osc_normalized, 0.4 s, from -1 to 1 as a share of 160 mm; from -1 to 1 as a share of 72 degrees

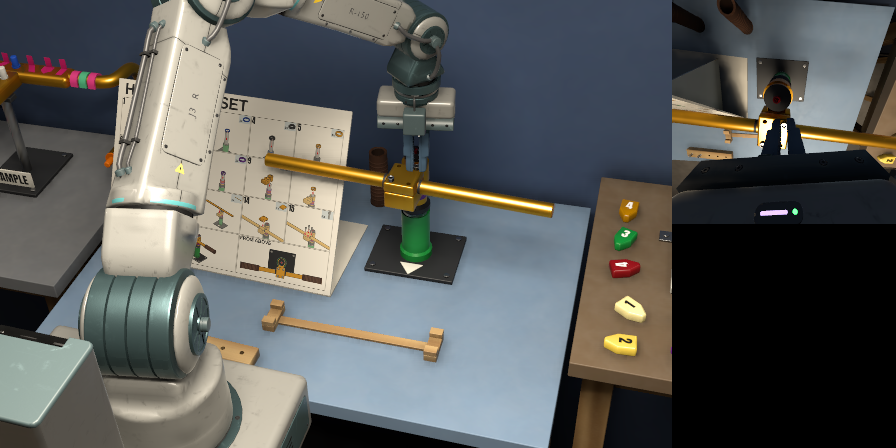R 614 -147 1003, 0 1 -100, 17 -99 -1, 8. Base. Camera -553 -461 1860, 73 28 -63, 31 -95 -6

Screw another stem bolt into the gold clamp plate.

[0.002, 0.005, 0.001, 0.000, 0.003, -0.587, 1.00, 0.000, 0.000, 0.000]
